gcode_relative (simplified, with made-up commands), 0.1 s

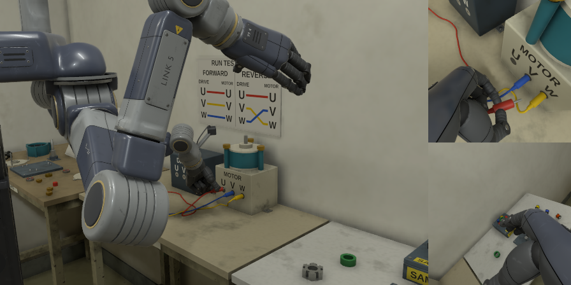R 377 -383 1252, 51 65 -56, 73 -67 -12, 96, tips 15 -12 123, 21 106 124, 4 106 125, -13 107 122, -28 104 102. L 519 120 841, 49 -38 -79, -9 -92 38, 1, tips 18 -35 106, 18 -57 108, 6 -45 62, -10 -43 56, -22 -42 51. Base. Camera -52 -1016 1299, 43 87 -22, 89 -45 -3

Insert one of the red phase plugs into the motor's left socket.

T2 G91 G1 X1.8 Y15.9 Z-6.1 A-1.4 B0.8 C4.8 S0.0
T2 M100 (thumb) 0.1 2.5 2.1
T2 M100 (index) 0.0 -1.2 1.1
